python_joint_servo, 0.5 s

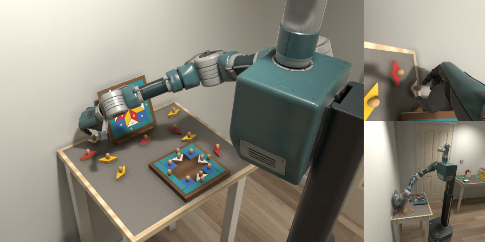R joints 64 12 -90 62 26 -53 36, 686 3 63, 19 -36 -91, 88 48 -1, 16, tips 15 25 124, 15 69 126, 6 43 74, -10 40 66, -21 39 60. Torso joints 818. Camera -163 673 923, 46 -65 -61, -80 -60 3
arm.servo_j([1.108, 0.215, -1.571, 1.081, 0.453, -0.918, 0.636])
arm.gripper.move(0.016)
arm.move_thumb(0.015, 0.025, 0.124)
arm.move_index(0.015, 0.069, 0.126)
arm.move_middle(0.006, 0.043, 0.074)
arm.move_ring(-0.010, 0.040, 0.066)
arm.move_little(-0.021, 0.039, 0.060)
torso.move(0.818)

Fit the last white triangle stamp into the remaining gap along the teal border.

arm.servo_j([1.105, 0.156, -1.565, 0.941, 0.432, -0.882, 0.628])
arm.move_thumb(0.015, 0.024, 0.124)
arm.move_index(0.015, 0.068, 0.126)
